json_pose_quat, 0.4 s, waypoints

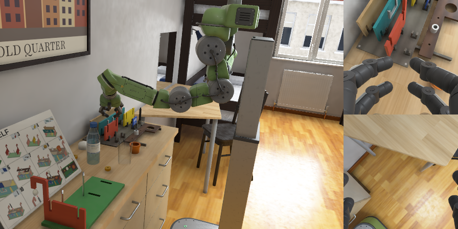R 161 -722 251, 34 -28 -90, -71 -71 -5, 126, tips 18 -74 147, 18 74 147, -18 74 147, -18 -74 147. L 526 155 211, 23 -59 -77, -93 -36 -1, 20, tips 18 18 146, 18 -18 146, -18 -18 147, -18 18 147. Base. Camera -101 1400 686, 24 -92 -32, -96 -28 9
{"right": {"position": [0.161, -0.722, 0.251], "rotation": [0.064, 0.898, -0.378, 0.218], "gripper": 0.126, "thumb": [0.018, -0.074, 0.147], "index": [0.018, 0.074, 0.147], "middle": [-0.018, 0.074, 0.147], "ring": [-0.018, -0.074, 0.147]}, "left": {"position": [0.526, 0.155, 0.211], "rotation": [0.188, 0.775, -0.535, 0.279], "gripper": 0.020, "thumb": [0.018, 0.018, 0.146], "index": [0.018, -0.018, 0.146], "middle": [-0.018, -0.018, 0.147], "ring": [-0.018, 0.018, 0.147]}, "base": [0.000, 0.000, 0.000]}

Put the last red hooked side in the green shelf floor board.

{"right": {"position": [0.161, -0.723, 0.251]}, "left": {"position": [0.591, 0.035, 0.160], "rotation": [0.270, 0.670, -0.629, 0.286], "gripper": 0.021, "middle": [-0.018, -0.018, 0.146], "ring": [-0.018, 0.018, 0.146]}}
